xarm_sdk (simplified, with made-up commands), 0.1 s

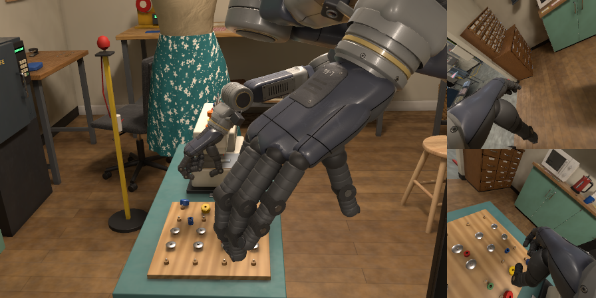R 492 -249 131, -3 13 -99, 98 21 0, 24, tips 16 19 107, 16 74 108, 7 44 74, -10 40 65, -21 39 59. L 379 470 451, 0 0 -100, -96 -29 0, 96, tips 15 12 123, 21 -106 124, 4 -106 125, -13 -107 122, -28 -104 102. Base. Camera 437 805 661, 0 -92 -39, -100 2 -4
right.set_servo_cartesian([492.3, -248.6, 130.7, -179.8, -7.8, 101.9])
right.set_gripper_position(217)
right.move_thumb(16.2, 19.5, 106.8)
right.move_index(16.4, 73.8, 107.8)
right.move_middle(6.7, 44.0, 73.7)
right.move_ring(-9.6, 39.8, 65.4)
right.move_little(-21.0, 38.8, 59.2)
left.set_servo_cartesian([378.7, 469.5, 451.2, 180.0, -0.1, -72.9])
left.set_gripper_position(850)
left.move_thumb(15.1, 12.0, 123.1)
left.move_index(21.1, -105.7, 124.2)
left.move_middle(4.0, -106.2, 125.3)
left.move_ring(-12.5, -106.9, 121.5)
left.move_little(-28.1, -104.4, 102.2)
base.move(0.0, 0.0, 0.0)

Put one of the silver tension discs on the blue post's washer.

right.set_servo_cartesian([495.8, -213.2, 96.0, -179.7, -7.8, 99.9])
right.set_gripper_position(216)
right.move_thumb(16.1, 19.4, 106.8)
right.move_index(16.3, 73.8, 107.8)
right.move_middle(6.7, 44.0, 73.8)
right.move_ring(-9.6, 39.9, 65.6)
right.move_little(-20.9, 39.1, 58.4)
left.set_servo_cartesian([378.8, 469.7, 451.0, 179.9, -0.1, -72.9])
